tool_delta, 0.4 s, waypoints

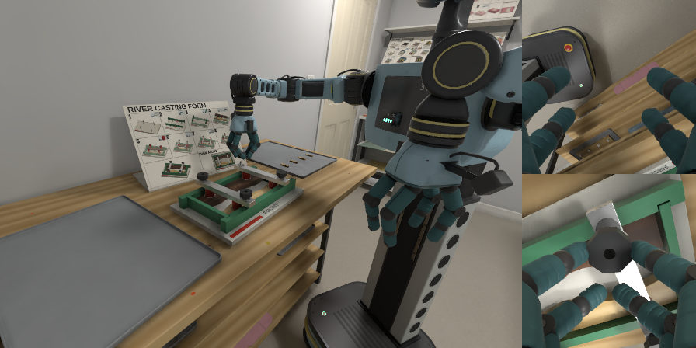R -50 251 758, 0 100 0, 86 0 51, 26, tips 18 -21 131, 19 22 131, -19 10 128, -19 -10 128. L 223 204 292, 0 100 0, -98 0 -17, 56, tips 19 36 131, 19 -36 131, -19 -36 131, -19 36 131. Base. Camera 376, 1 39 92, 100 -4 0

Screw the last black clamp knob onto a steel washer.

R501499514500500500485t500503499i499493498m500506502r500494502 L500500500500500500501i500500500m500500500r500500500 B500500500
